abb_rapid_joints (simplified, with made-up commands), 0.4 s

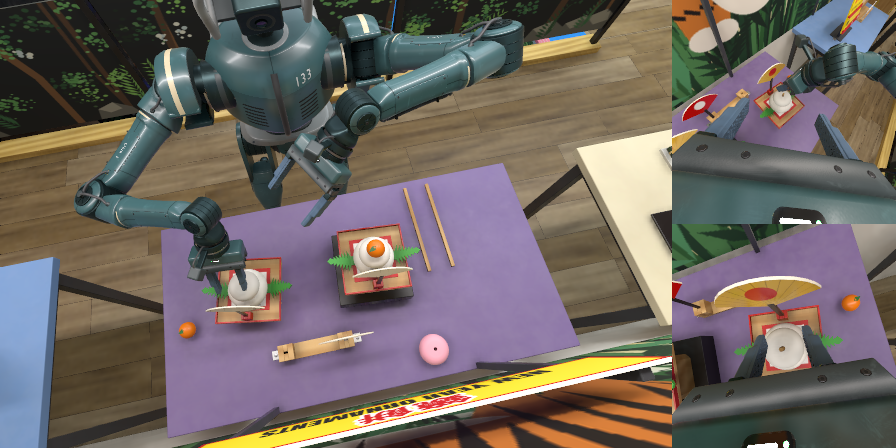R joints 69 49 -61 120 -125 96 65, 494 -204 194, 51 -4 -86, -8 -100 -1, 49. L joints 129 41 -99 119 -73 41 22, 408 -16 395, 37 -70 -61, -88 -47 1, 92. Torso joints 427. Base. Camera 705 23 1020, -35 5 -94, 21 98 -3
T_ROB_R: MoveAbsJ [68.7,48.7,-60.6,119.7,-124.7,96.2,65.2], v10, fine, tool0;
T_ROB_R: g_MoveTo 49.2;
T_ROB_L: MoveAbsJ [129.5,40.7,-99.2,119.0,-73.0,40.9,22.4], v10, fine, tool0;
T_ROB_L: g_MoveTo 92.4;
Set_torso [426.8];
Set_base [0.0,0.0,0.0];

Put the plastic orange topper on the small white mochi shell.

T_ROB_R: MoveAbsJ [63.0,62.8,-54.9,118.3,-110.5,81.9,40.8], v150, fine, tool0;
T_ROB_R: g_MoveTo 67.7;
Set_base [-0.1,0.2,0.0];
